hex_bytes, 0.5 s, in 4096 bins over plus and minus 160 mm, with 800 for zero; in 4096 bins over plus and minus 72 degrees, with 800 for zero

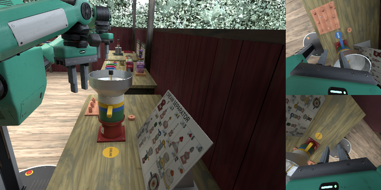R -183 175 485, 0 100 -1, -52 0 -85, 27. L -211 151 932, 0 100 0, 93 0 -36, 39. Base. Camera 537, 2 37 93, 100 -6 0

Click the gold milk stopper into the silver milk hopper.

800800800800800800C0F8157E981C800800800A52800800800
